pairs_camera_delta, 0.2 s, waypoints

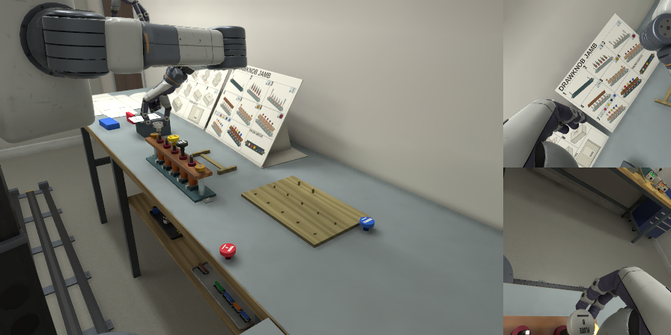R -307 -148 1179, 1 91 41, -99 5 -9, 26, tips 16 26 124, 25 67 126, 6 67 125, -10 43 56, -22 42 51. L -432 -499 1269, 0 91 42, -99 6 -12, 96, tips 15 12 123, 21 -106 124, 4 -106 125, -13 -107 122, -28 -104 102. Base. Camera 509, -1 -91 -42

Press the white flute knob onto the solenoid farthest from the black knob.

R: position x=+0 y=+0 z=+0 rotation rx=+0.0 ry=+0.3 rz=+0.1 grip=-14 thumb thumb_x=+3 thumb_y=+32 thumb_z=-12 index index_x=-3 index_y=-18 index_z=-6 middle middle_x=+0 middle_y=-14 middle_z=-5 ring ring_x=+0 ring_y=+0 ring_z=+0 little little_x=+1 little_y=+0 little_z=+0 | L: position x=-1 y=+0 z=+1 rotation rx=-0.3 ry=-0.3 rz=-0.1 | base forward=+0 left=+0 turn_left=+0.0
